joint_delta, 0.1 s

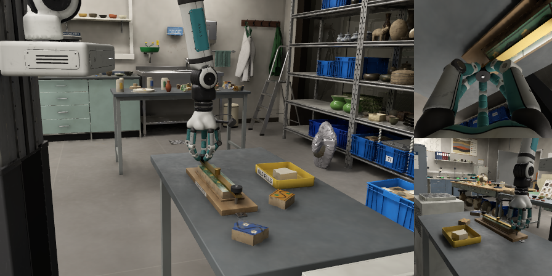R joints -25 52 116 -1 12 -166, 445 176 64, 0 -1 -100, -98 -20 0, 26, tips 0 -21 147, 21 -6 147, 12 17 147, -13 17 147, -20 -6 147. Torso joints 852. Base. Camera 406 -988 397, 4 97 -23, 100 -4 2

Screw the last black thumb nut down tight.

R500500500500501557484t500504497i491502496m496494496r505493495l508502495
